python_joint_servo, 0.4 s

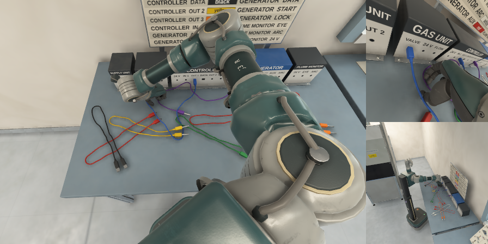R joints 81 36 -117 90 -127 84 -41, 554 -225 817, 1 0 -100, 34 -94 1, 27, tips 15 28 124, 23 73 124, 6 66 125, -10 41 65, -22 39 60. Torso joints 738. Base. Head -37 60. Camera 107 -44 1442, 39 -30 -87, -61 -79 0
arm.servo_j([1.420, 0.621, -2.048, 1.569, -2.219, 1.466, -0.719])
arm.gripper.move(0.027)
arm.move_thumb(0.015, 0.028, 0.124)
arm.move_index(0.023, 0.073, 0.124)
arm.move_middle(0.006, 0.066, 0.125)
arm.move_ring(-0.010, 0.041, 0.065)
arm.move_little(-0.022, 0.039, 0.060)
torso.move(0.738)
base.move(0.000, 0.000, 0.000)
head.move(-0.653, 1.052)

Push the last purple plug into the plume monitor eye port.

arm.servo_j([1.493, 0.661, -2.002, 1.637, -2.131, 1.581, -0.687])
arm.gripper.move(0.024)
arm.move_index(0.024, 0.066, 0.125)
arm.move_ring(-0.010, 0.041, 0.066)
head.move(-0.652, 1.051)
